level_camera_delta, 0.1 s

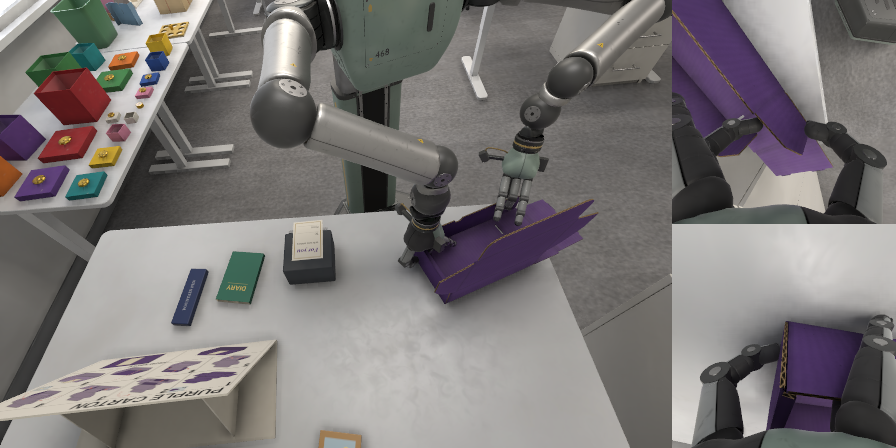R 125 757 411, -2 100 -6, 81 5 58, 6, tips 0 -12 129, 23 95 136, 0 12 131, -23 98 133. L 359 712 539, -13 94 -33, 33 35 87, 44, tips 0 31 128, 23 -103 129, 0 -30 131, -23 -102 129. Base. Camera 1566, -9 81 58, 99 11 0

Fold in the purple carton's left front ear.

R498504500499499503494t500512493i500494505m500481487r500493505 L495513503497515502501t500500501i500500500m500500500r500500500 B500500500
